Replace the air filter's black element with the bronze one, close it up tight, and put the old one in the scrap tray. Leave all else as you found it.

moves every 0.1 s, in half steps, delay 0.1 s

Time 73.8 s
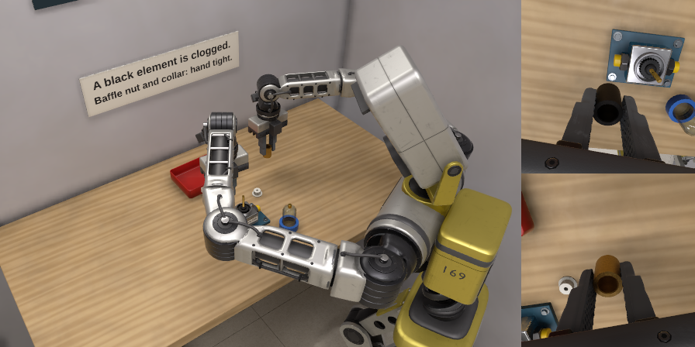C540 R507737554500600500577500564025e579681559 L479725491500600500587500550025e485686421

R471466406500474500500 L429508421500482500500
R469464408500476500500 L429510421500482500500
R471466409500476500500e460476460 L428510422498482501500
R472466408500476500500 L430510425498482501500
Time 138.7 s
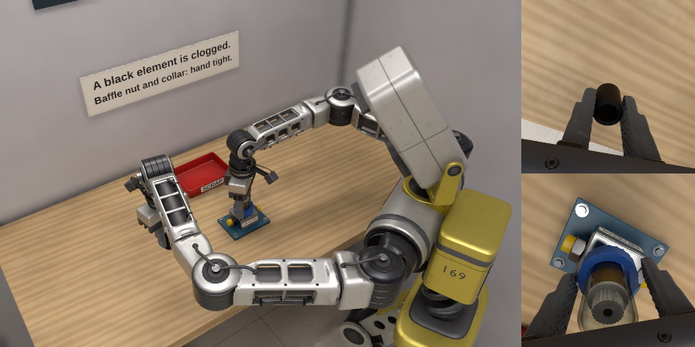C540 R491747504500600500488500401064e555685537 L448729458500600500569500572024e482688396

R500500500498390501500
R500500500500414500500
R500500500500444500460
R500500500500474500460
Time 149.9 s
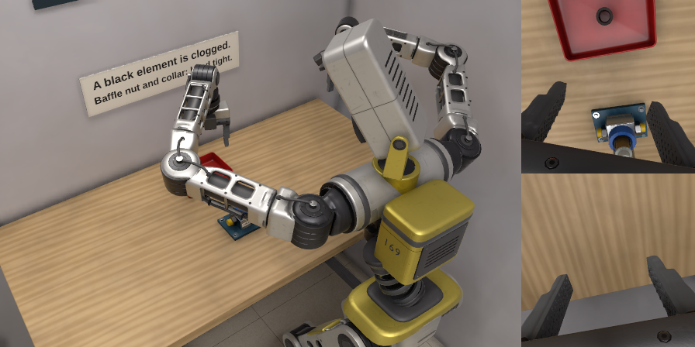C540 R564713594500600500443500582075e630669568 L468717534500600500597500523080e459682466

L505494491
hold
hold
hold
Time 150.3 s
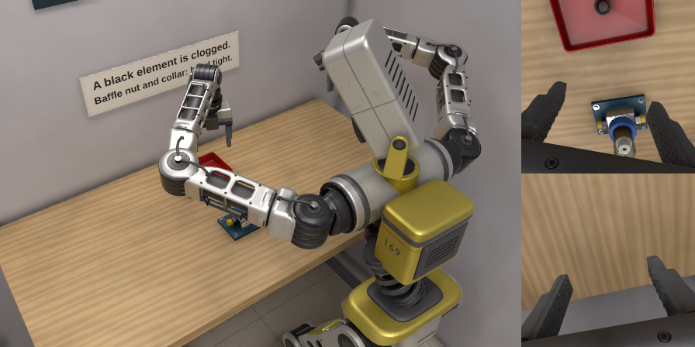C540 R564713594500600500443500583075e630669568 L470716532500600500598500522080e458680463

hold
hold
hold
hold
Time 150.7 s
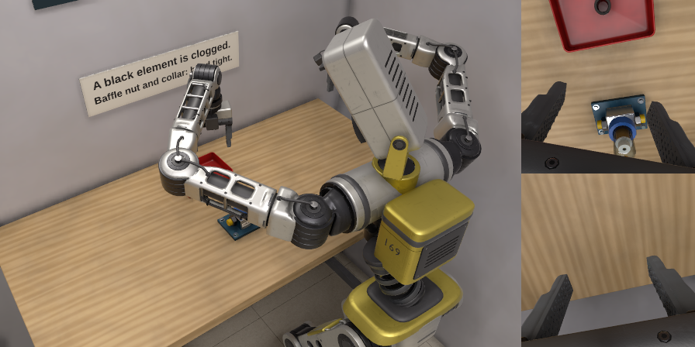C540 R564713594500600500443500582075e630669568 L470716532500600500598500522080e458680463

hold
hold
hold
hold
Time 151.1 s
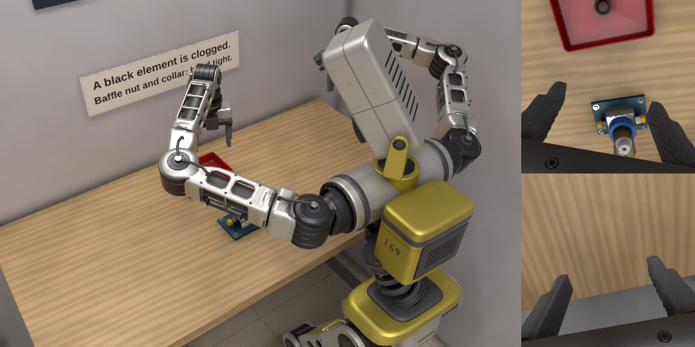C540 R564713594500600500443500582075e630669568 L470716532500600500598500522080e458680463

done
